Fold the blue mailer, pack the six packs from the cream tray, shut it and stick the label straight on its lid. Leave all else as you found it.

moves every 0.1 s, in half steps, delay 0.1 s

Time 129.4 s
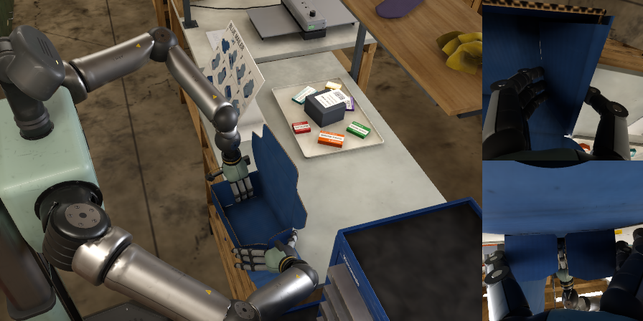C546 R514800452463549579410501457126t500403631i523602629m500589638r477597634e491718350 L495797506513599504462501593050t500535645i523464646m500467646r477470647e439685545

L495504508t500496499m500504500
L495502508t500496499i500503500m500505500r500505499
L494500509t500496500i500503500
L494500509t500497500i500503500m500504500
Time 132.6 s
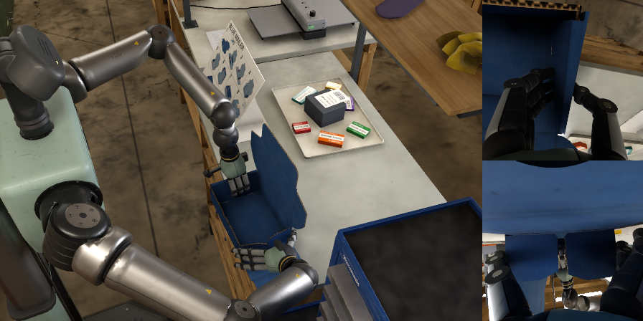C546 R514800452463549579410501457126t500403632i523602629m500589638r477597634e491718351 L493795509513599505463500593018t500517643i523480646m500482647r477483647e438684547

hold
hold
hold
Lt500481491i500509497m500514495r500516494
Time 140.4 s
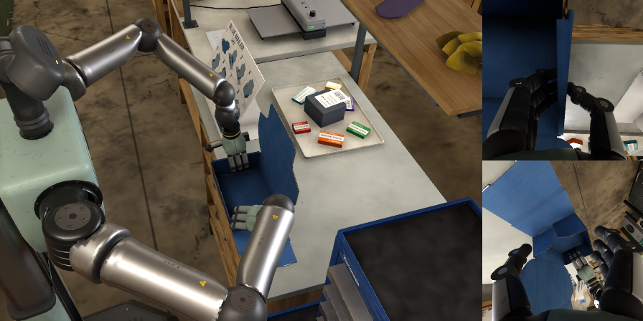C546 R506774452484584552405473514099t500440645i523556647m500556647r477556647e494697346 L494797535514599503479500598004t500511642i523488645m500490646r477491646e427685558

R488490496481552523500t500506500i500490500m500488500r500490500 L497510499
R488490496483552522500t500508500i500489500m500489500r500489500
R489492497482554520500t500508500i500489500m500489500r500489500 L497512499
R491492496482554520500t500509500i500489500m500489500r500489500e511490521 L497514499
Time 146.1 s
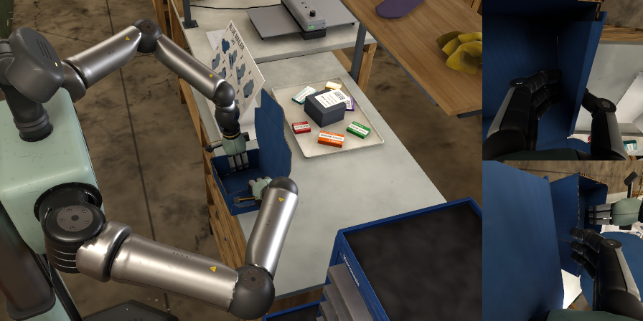C546 R510773477483577561480437575032t500471645i523521647m500521646r477521647e499705361 L494797536514599504478499598005t500515643i523491643m500493643r477495644e427686559

R480548564t500509498i500497499m500497499r500497499e506528555
R480546552e502526541
R480528540 Lt500477490i500502500
L503512477496504500500
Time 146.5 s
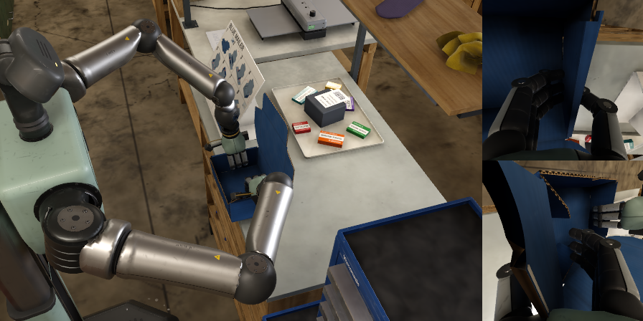C546 R508781485485579560480438576044t500457646i523519646m500519646r477519646e500708371 L494798538513599505478498597005t500518644i523494642m500496643r477498643e427686559

hold
hold
hold
R486502527
hold
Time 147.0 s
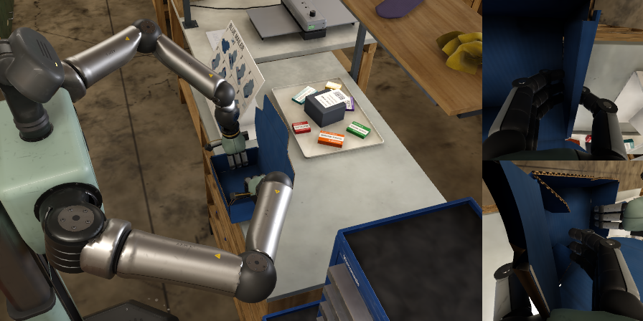C546 R508781485485579559480439577047t500454646i523518646m500519646r477518646e500708372 L494798538513599505478498598005t500518644i523494643m500496643r477498643e427686559

hold
hold
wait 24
R491498508
R495494491
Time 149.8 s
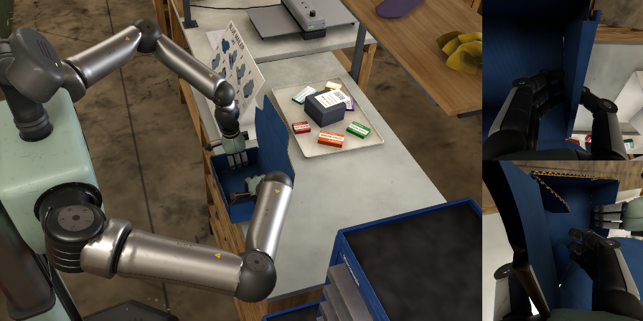C546 R508781485485579559480439576047t500454646i523518646m500519646r477518646e500708372 L494798538513599505478497598005t500518644i523494643m500496643r477498643e427686559

R500492477
R503486467
R504482465
R507478465
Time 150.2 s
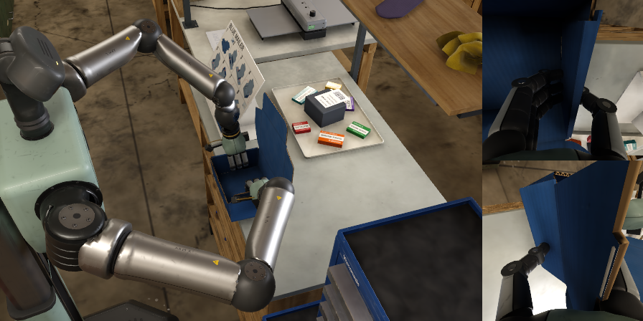C546 R509779480484578561479437575029t500472645i523518646m500519646r477518646e499708366 L494798537514599504479499598004t500516644i523493643m500495643r477497643e427686559

R507472465 Li500504499m500505498
R508470467i500499500r500499500 Lt500479490m500506498r500507497
R507468470t500500501i500503501m500503501r500503501
R507468472 L495512496
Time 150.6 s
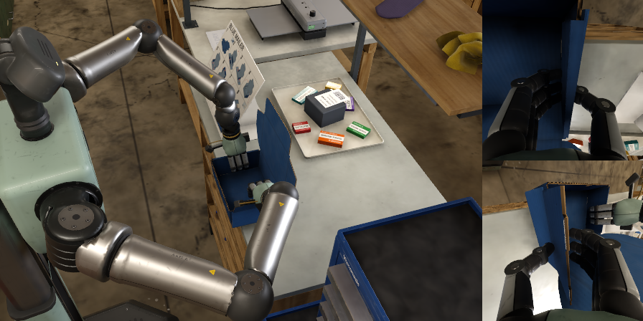C546 R511773472483577562480436574023t500478644i523518646m500519646r477518646e498705359 L495798536514599503479500598004t500515643i523491644m500493644r477495644e427687558

R502480485
Rt500500501 Lt500481491i500506497m500508497r500510496
hold
Rt500502500
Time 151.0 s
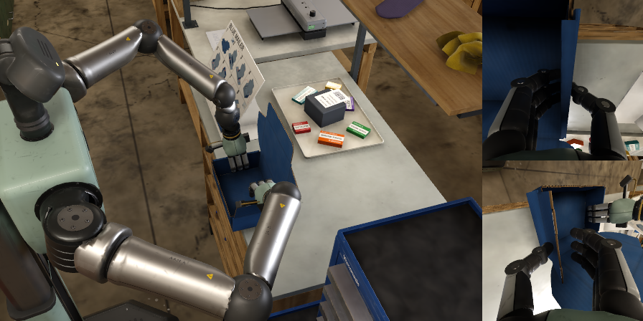C546 R512769470483577562480436574028t500476645i523521647m500521646r477521647e497703355 L495798535514599503479500598004t500514643i523491644m500493644r477494644e427687558

hold
R497498507
R493498523
R490498534
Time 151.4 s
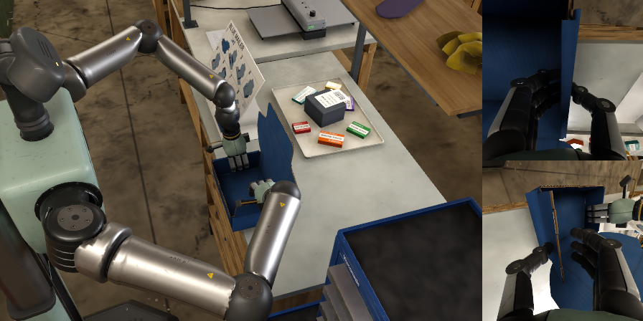C546 R511769471483577562480436574027t500476646i523521647m500521646r477521647e497703356 L495798535514599503479500598004t500514643i523491643m500493644r477494644e427687558

R488498538t500502499e511496533
R488500538
R489504540
R490510537
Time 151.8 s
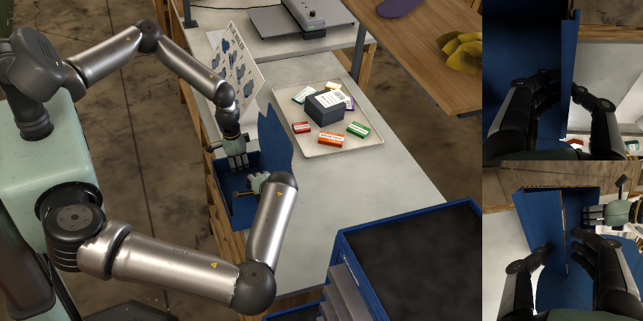C546 R509769479483577562480436574026t500477645i523521647m500521646r477521647e499703362 L495798535514599503479500598004t500514643i523491643m500493644r477494644e427687558

R489516535
R491516527 Lt500482492m500509496
R493508516
hold
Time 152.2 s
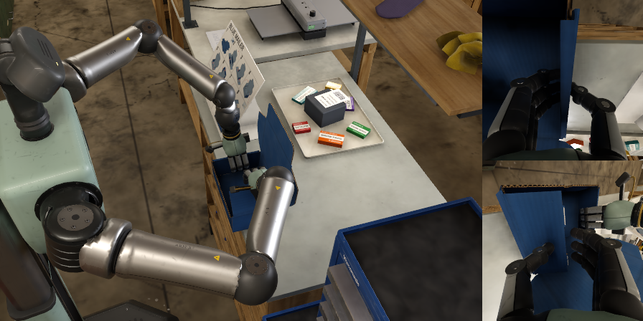C546 R508772485483577562480436574027t500477645i523521647m500521646r477521647e501705368 L495798535514599503480500598004t500514643i523491643m500493644r477494644e427687558

hold
hold
R497514511497500499500t500503500i500497500m500497500r500497500
R495528519493500500500t500505500i500495500m500495500r500495500
R496538521485500498500i500495500r500495500
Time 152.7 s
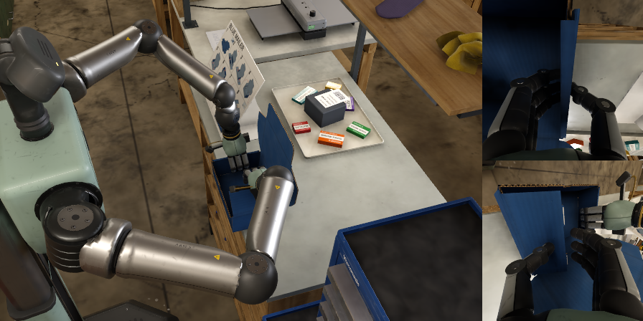C546 R507773486483577561480437575026t500478645i523521647m500521647r477521647e501706370 L495798535514599503479500598004t500514643i523491643m500493644r477494644e427687558

R496538517477500493500t500504500i500495500m500495500r500495500
R498532508465500489500t500504500i500496500m500496500r500496500
R500528500455500488500t500504499i500497499m500497499r500497499
R502522496445500487500t500511496i500493498m500493498r500493498
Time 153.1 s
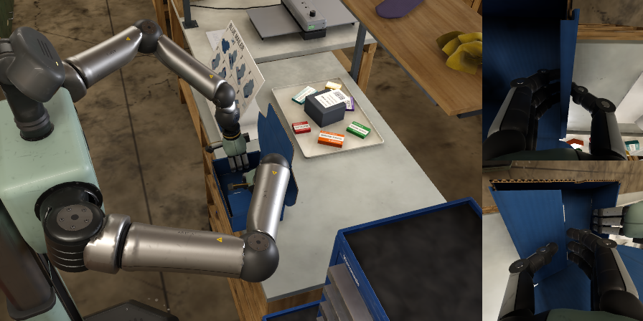C546 R507781489487587547477451584013t500485644i523515647m500515647r477515647e502704383 L495798535514599503479500598004t500514643i523491643m500493644r477494644e427687558

R504518491438500484500t500514494i500490497m500491497r500490497e481436648 Lt500483493m500510496r500511495
R502514492437500482500t500509497i500493498m500493498r500493498e461424665
R503512493437500482500t500489505i500504501m500503501r500504501e437434677
R504512491444500485500t500489505i500507502r500508502e420460664
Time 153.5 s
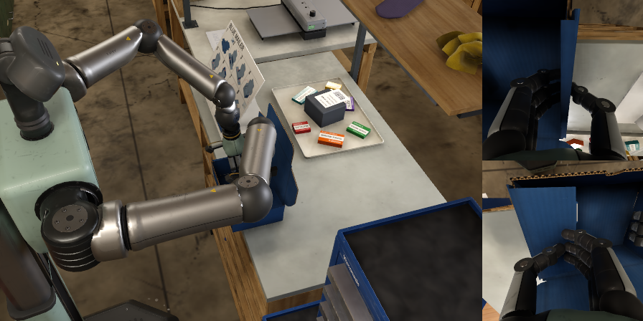C546 R508785486498600507474493596000t500496640i523506644m500509645r477507644e498691413 L495798535514599503480500598004t500514643i523491643m500493644r477494644e427686558

R504510488452500487500m500504502r500509503e414488639
R503506489471500492500t500490504m500502501r500505502
Rt500491504
R502504492t500491503r500501501
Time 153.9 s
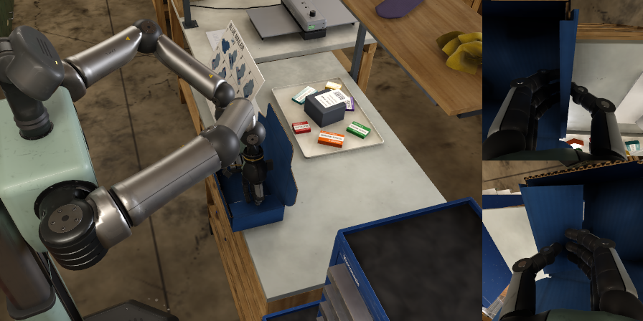C546 R509786485507596474475527593006t500489643i523513646m500513646r477514647e483686440 L495798535515599503480500598004t500514643i523491643m500493644r477494644e427687558

Rt500491503
Rt500489503i500502500m500502500r500502500
R499506491t500485503i500505500m500505500r500505500
R500506488t500481503i500508500m500508500r500510500
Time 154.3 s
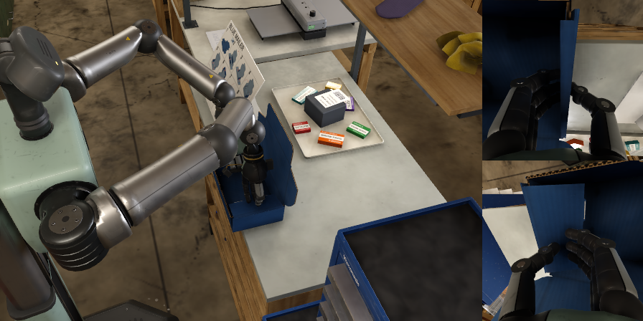C546 R509786485508596473475528593009t500487644i523513646m500513647r477515647e482686441 L495798535514599503480500598004t500514643i523491643m500493644r477494644e427687558

R501504486t500476502i500511500m500511500r500510499
R502504485t500472501i500512500m500512500r500510499
R502506485t500470499i500512500m500512500r500511499
R501508486t500471498i500512500m500514500r500514500
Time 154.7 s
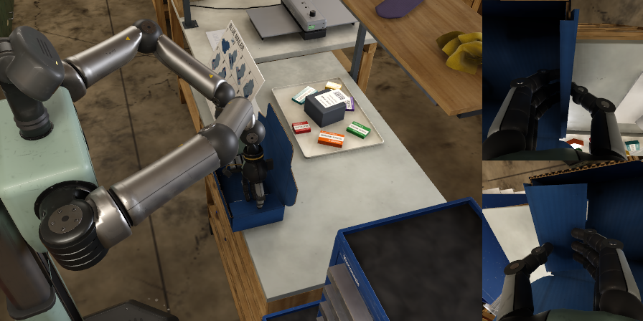C546 R510785484508596473475528593034t500472645i523524646m500523646r477525646e483685440 L495798535514599503480500598004t500514643i523491643m500493644r477494644e427687558

R501504490t500493499i500511500m500514500r500514500
R499502491t500505500i500510500m500513500r500511500
R499502491t500511501i500508500m500510500r500508500
Rr500504500
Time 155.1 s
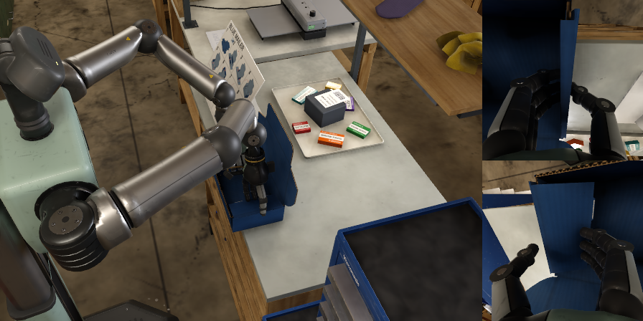C546 R510786482507596473475528593067t500453644i523536646m500538646r477539646e484685438 L495798535514599503480500598004t500514643i523491643m500493644r477494644e427687558

R499500494 Lt500484494m500511495r500512495
R499500491m500499500r500500501e498492501
R499500491i500500501m500495501r500498501e498488501
R499500491i500498501r500496501e498492501
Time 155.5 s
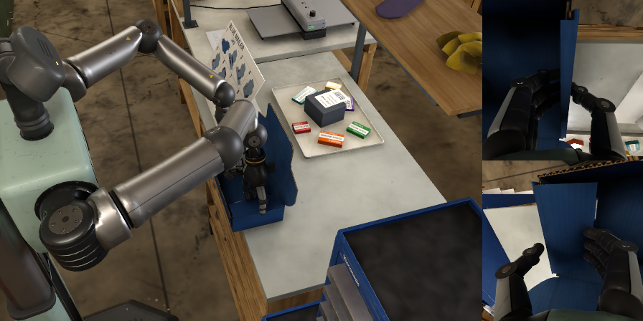C546 R510786481507596473475528593065t500460645i523541646m500543646r477544646e485684437 L495798535514599503480500598004t500514643i523491643m500493644r477495644e427687558

R501500490i500496500m500496500r500494500
R503500489m500496500r500494500
R503498489i500497500m500495500r500494500
R501500490500500500500r500494500
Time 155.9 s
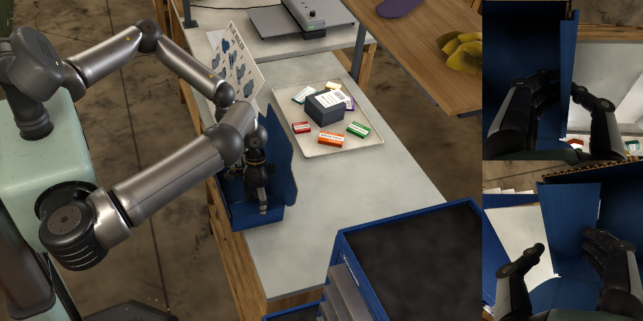C546 R511785480507596474474527593061t500461645i523539647m500539647r477541647e485682436 L495798535514599503480500598004t500514644i523491643m500493644r477494644e427687558

R501502490511500503500r500494500
R501506490522500505500m500497500
R501508490528500507500r500496500
R502508492531500504500
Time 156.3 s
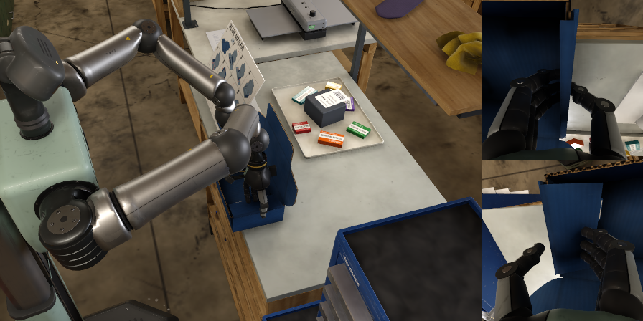C546 R511786478506598482474519595058t500461645i523537647m500536647r477537647e490680428 L495798535514599503480500598004t500514644i523491643m500493644r477494644e427687558

R500508496532500502500
R498510497529500498500m500499500
R497514502525502494500r500501500
R494516506516502492500m500501500r500503500 Lr500513494
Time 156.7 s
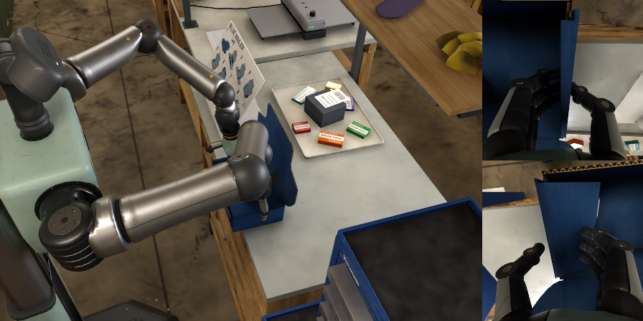C546 R511788478504600504473497596057t500461645i523537647m500535647r477534647e498681410 L495798535514599503480500598004t500514644i523491643m500493644r477495644e427687558

R492520510506500491500m500502500
R493522511501500490500
R495518508
R497508502498500497500
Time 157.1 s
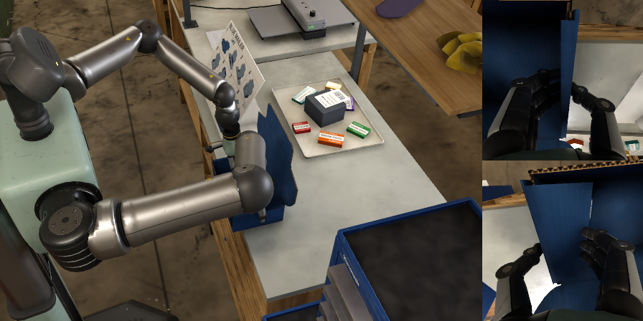C546 R510791480510599511474492596058t500461645i523537647m500536647r477537647e500684407 L495798535514599503480500598004t500515644i523491643m500493644r477495644e427687558

hold
hold
R501504497497500499500t500503500m500497500r500497500
R501510494t500505500m500495500r500495500
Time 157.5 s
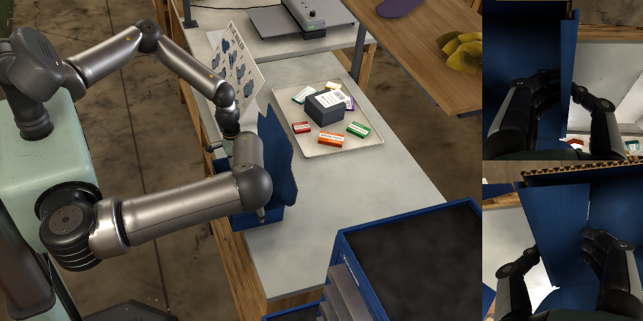C546 R510792480512599511474493596058t500461645i523538647m500537647r477537647e499684408 L495798535514599503480500598004t500515644i523491643m500493644r477495644e427687558

R500512493497500499500t500505500m500495500r500495500
R500512493496500498500t500505500m500499500r500495500
R499510494494500499500t500505500r500495500
R499510494494500499500t500505500r500495500
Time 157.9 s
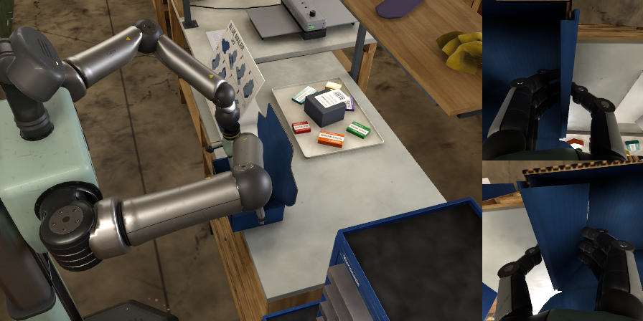C546 R510795479512599508474495596052t500465645i523538647m500534647r477532647e499685410 L495798535514599503480500598004t500515644i523491643m500493644r477495644e427687558

R499510494t500505500r500500499
R499512494497500499500t500505500r500501500
R500512493496500500500t500505500r500501500
R500510493494500499500t500506500
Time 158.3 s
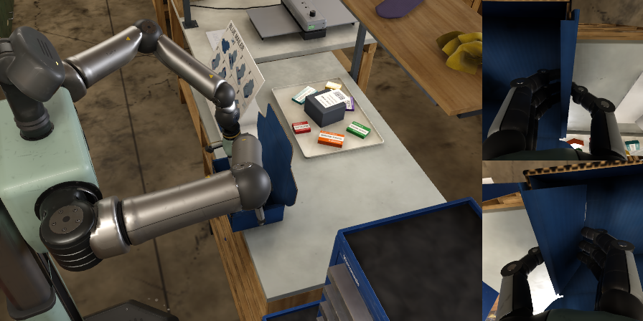C546 R510797478513599506474498596046t500470645i523537647m500534647r477531646e499686411 L495798535514599503480500598004t500515644i523491643m500493644r477495644e427687558

R500506493t500506500 Lt500485494m500512494r500513493
R500504493t500506500
R502502492t500506500
R502500492t500506500
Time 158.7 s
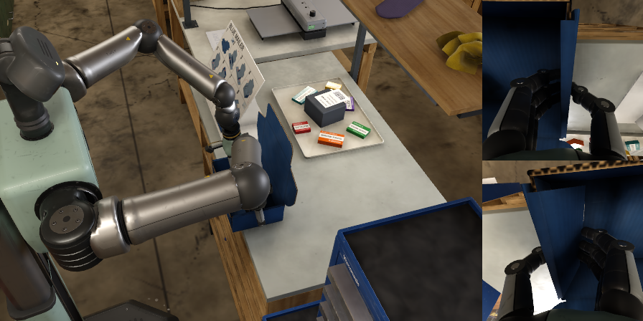C546 R510798477514599504474500596040t500476645i523537647m500534647r477532647e499687412 L495798535514599503480500598004t500515644i523491643m500493644r477495644e427687558

R501500490t500506500
R501500490t500506500r500499500
R502500492t500506500m500499500r500499500
R502498492t500506500
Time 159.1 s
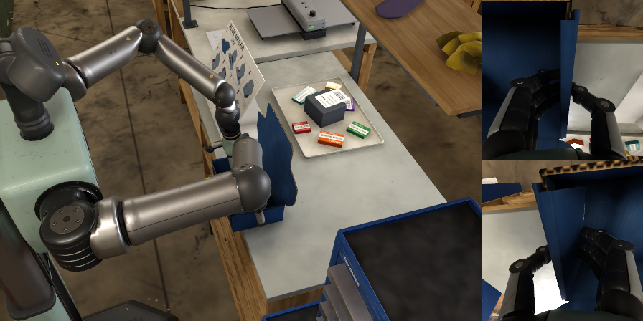C546 R511798475513599504474500596035t500483645i523537647m500535647r477534647e499687411 L495798535514599503480500598004t500515644i523491643m500493644r477495644e427687558

R500496493t500506500m500499500
R500494496t500508496i500495499m500495499r500494499
R501494497t500515492i500490498m500489498r500489498
R500494500t500520488i500486498m500485497r500484497
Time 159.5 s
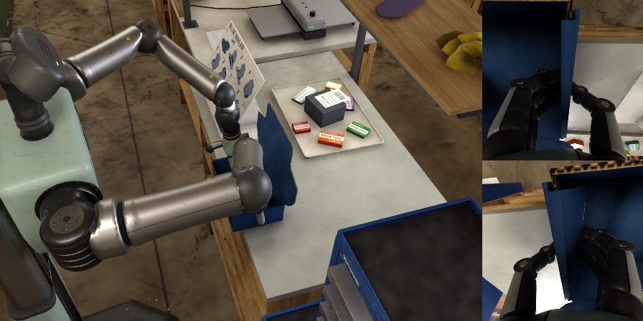C546 R511798474513599503474500596030t500488645i523537647m500536647r477534647e499687410 L495798535514599503480500598004t500515644i523491643m500493644r477495644e427687558

R498494501r500487497
R498494501t500518491i500489499m500488498r500486497
hold
Ri500490498
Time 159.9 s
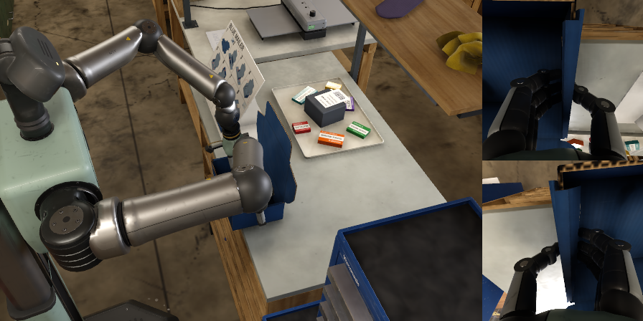C546 R511797474513599503474500596021t500492642i523531646m500530646r477530646e499686409 L495798535514599503480500598004t500515644i523491643m500494643r477495644e427687558

R498498501
hold
hold
hold
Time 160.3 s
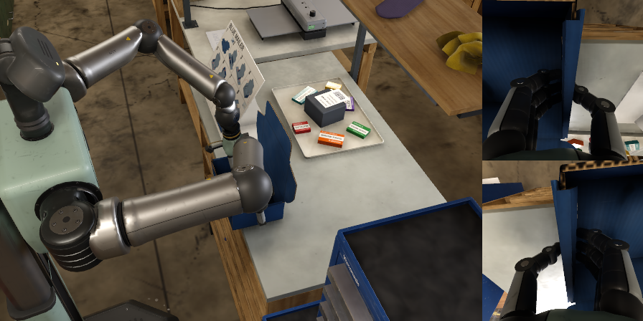C546 R511797474513599503474500596017t500493642i523528646m500528646r477527646e499686409 L495798535514599503480499598004t500515644i523491643m500494643r477495643e427687558

R497496502
R498492504
R498490504t500518491i500492499m500490498r500488497
R498490504
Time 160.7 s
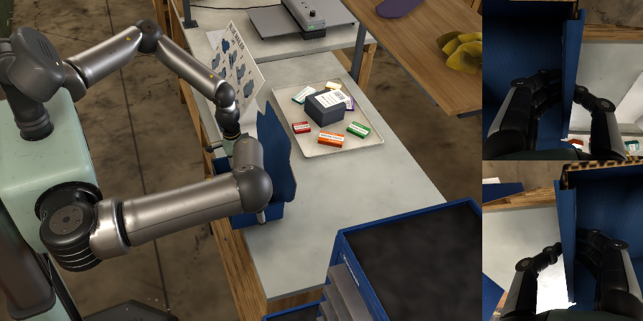C546 R511796474514599503474500596015t500494642i523527646m500527646r477526646e499686409 L495798535514599503480499598004t500515644i523491643m500494643r477495643e427687558

hold
hold
hold
R498494504
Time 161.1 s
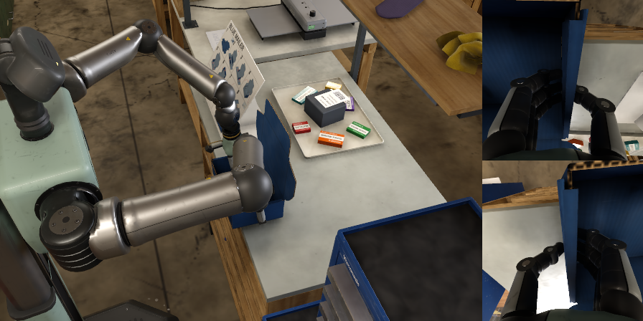C546 R511795474514599503474501596012t500496642i523525646m500525646r477525646e499685409 L495798535514599504479499598004t500515644i523492643m500494643r477495643e427687558

R498490504
hold
Rt500515492
hold
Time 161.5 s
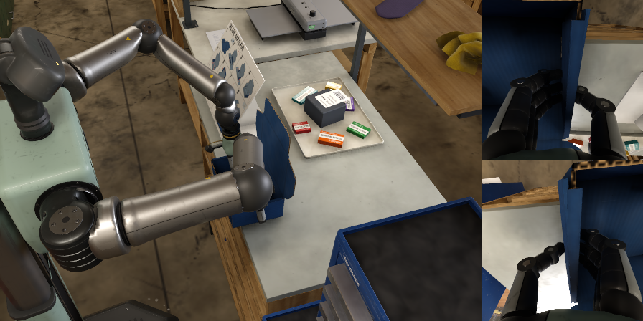C546 R511794474514599503474501596011t500496642i523525646m500525646r477524646e499684408 L495798536514599504479499598004t500515644i523492643m500494643r477496643e427687558

hold
R496494505t500516492i500493498m500490497r500487496
R496492505
hold
Rt500515493i500494499r500491498
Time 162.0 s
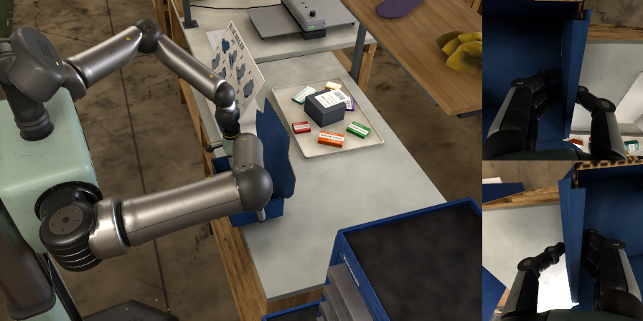C546 R511793473514599503474501596005t500498642i523521645m500521645r477521645e499684408 L495798536514599504479499598004t500516644i523492643m500494643r477496643e427687558

R497498507i500495499
hold
Rr500490497
hold
Ri500495498
R497506507
R497514507
R495518508
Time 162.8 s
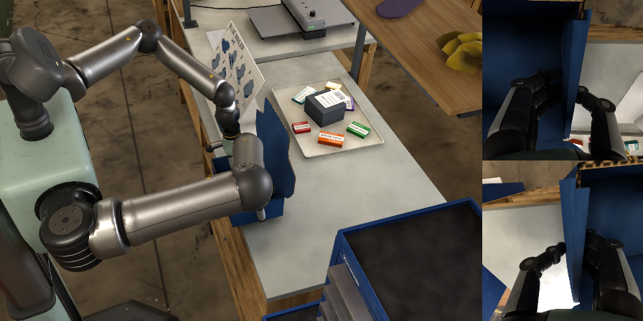C546 R511794473514599503474501596004t500499643i523520645m500521645r477521646e499684408 L495798536514599504479499598004t500516644i523492643m500494643r477496643e427687558

R495518508
R495518508i500495498m500494499
R495516508r500491497
R495510508
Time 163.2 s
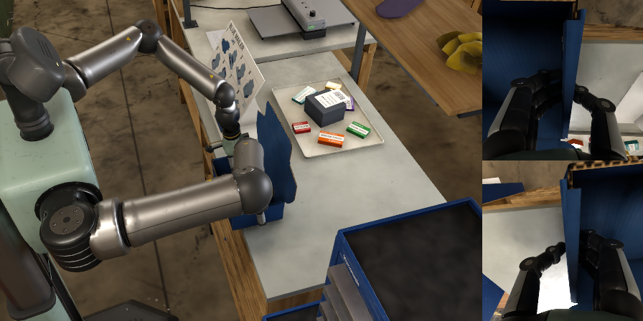C546 R511798473514599503474501597005t500498643i523520645m500520645r477520646e499687409 L495798535514599504479499598004t500516644i523492643m500494643r477496643e427687558

hold
hold
R506496487 L506502475
R519492462 L517494452
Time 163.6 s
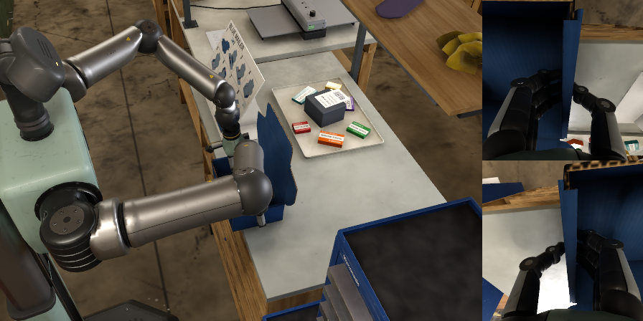C546 R511799473514599503474501597004t500498643i523520644m500520645r477520646e499688409 L495798535514599504479499598004t500516644i523492643m500494643r477496643e427687558

R529492440t500516492i500492498m500493498r500490497e511486449 L527492429
R533494431r500489497e510488444 L532494419
R532496426e510492435 L532496415
R535496427e507492435 L533496416499498498500
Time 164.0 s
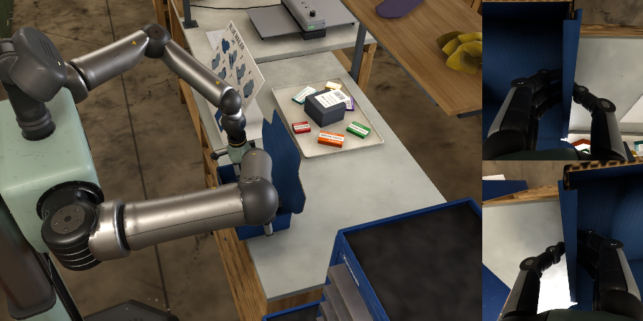C546 R517799462513599503474501596004t500498643i523520645m500520645r477520646e502686399 L500798525513599504479499598004t500516644i523492643m500494643r477496643e434687551

R533498431502498499500e504500434 L532498419t500482493m500510495r500510495
R535498431e502510431 L535496420
R534500430e500514434 L534498418
R533498431 L532498419
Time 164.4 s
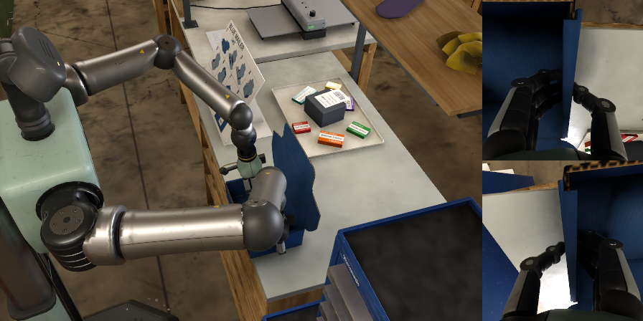C546 R525798446514599504473500596004t500498644i523519645m500520645r477520646e503685383 L508797508513599504478499598004t500516644i523492643m500494643r477496643e443689540

R531500432 L532502422
R527504441 L527504429497500499500
R515502467 L515502456
R504500491 L505502481
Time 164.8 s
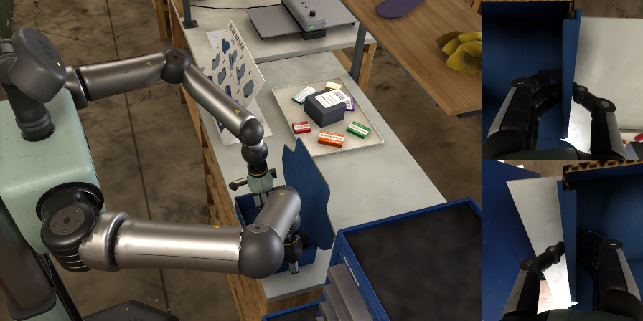C546 R533799431514599504473500596004t500498644i523519645m500520645r477520646e502686371 L515798493513599504478499598004t500516644i523492643m500494643r477496643e450692527

hold
hold
Rt500508496i500496498m500497499r500494498 Lt500491497i500502499m500505497r500505497
Rt500501500i500501500m500501500r500500501 Lt500501500i500501500m500501500r500501500
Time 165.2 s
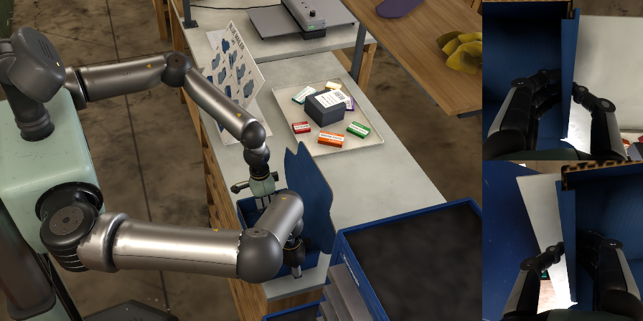C546 R534799430514599504473500596004t500498644i523519645m500520645r477520646e502686369 L516798492513599504478499598004t500516644i523492643m500494643r477496643e451693525

Rt500499500r500501500 Li500499500m500499500r500499500
Ri500501500m500501500
Rt500500499i500501500m500501500r500501499 Lt500499500i500498500m500498500r500498500
Rt500500499i500501500m500501500r500501500 Lt500500499i500498500m500498500r500498500
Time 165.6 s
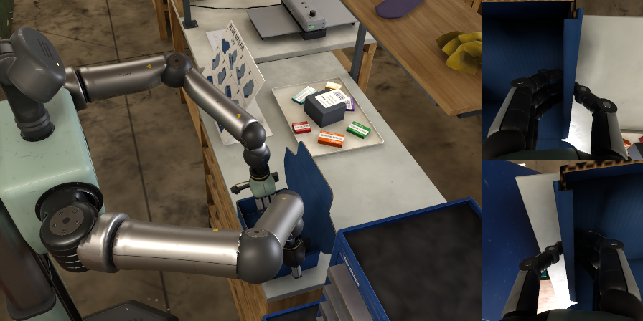C546 R534799430514599504473500596008t500496644i523521645m500521646r477522647e502686369 L516798491514599503478500598008t500519645i523492643m500494643r477495644e451693525

Rt500496499i500505500m500505500r500505500 Lt500503499i500496500m500496500r500496500
Rt500489500i500506501m500506500r500505500 Lm500496500r500496500
Rt500483500m500505501r500504500
Rt500484500i500503501m500502500r500501500 Lt500501500
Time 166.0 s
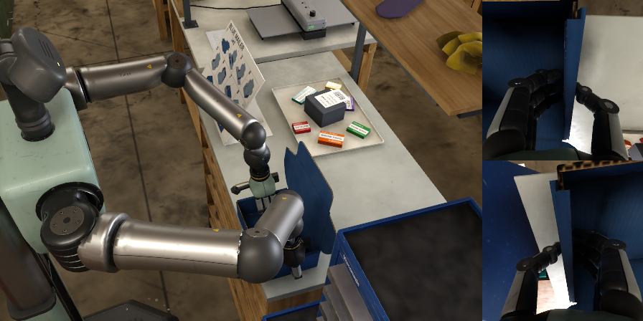C546 R534799430514599504473500596016t500492644i523524645m500525646r477525646e502686369 L516798491514599503478500598014t500522644i523488643m500490643r477492643e451693525

Rt500491501i500501501m500500501r500499501
Ri500499501m500498501r500498501
R496480505r500497500 L496482505500496500500
R496450512i500497500m500497500r500497500 L495454510500490500500t500499500e497470507
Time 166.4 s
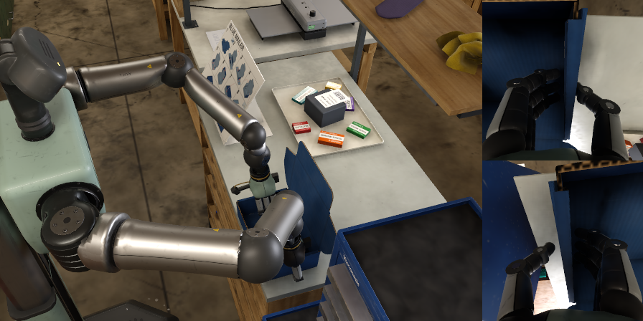C546 R533799430514599504473500596031t500478645i523527646m500527647r477526647e502686369 L516798491514599503478500598016t500522644i523487643m500489643r477491644e451693525

R496430512i500497500m500497500r500497500 L494434513500488500500i500497501m500496501r500495501
R497426507i500497500m500497500r500497500 L494430509i500495502m500494502r500492502
R498438492496498509500i500497500m500497500r500497500 L491440512498498508500i500495503m500493503r500492503
R502458473493498523500i500497500m500497500 L487458524495500522500t500500501i500496502r500494502
